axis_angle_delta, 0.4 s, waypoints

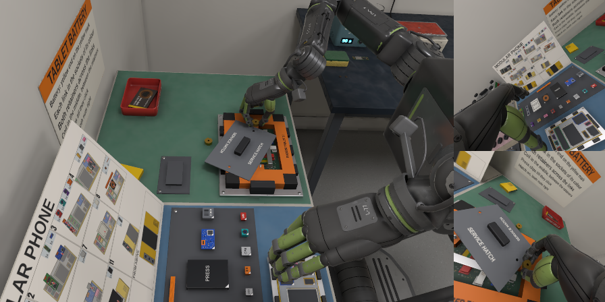R 424 -213 41, 0 1 -100, 99 -17 -1, 13, tips 16 32 124, 24 59 125, 6 61 124, -10 43 56, -22 42 51. L 408 295 248, 0 0 -100, -100 0 0, 96, tips 15 12 123, 21 -106 124, 4 -106 125, -13 -107 122, -28 -104 102. Base. Camera 575 534 710, -7 -68 -73, -100 3 7

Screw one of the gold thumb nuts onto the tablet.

right position: 0.1 -0.1 -0.1; rotation: -0.01 0.01 -1.00 53.4; gripper: 0.0; thumb: 0.2 1.9 -0.6; index: -0.2 -1.1 -0.4; middle: -0.1 -0.9 -0.4; ring: 0.0 0.0 0.0; little: 0.1 0.0 0.0
left position: 0.1 0.1 -0.1
base: 0.0 0.0 0.0
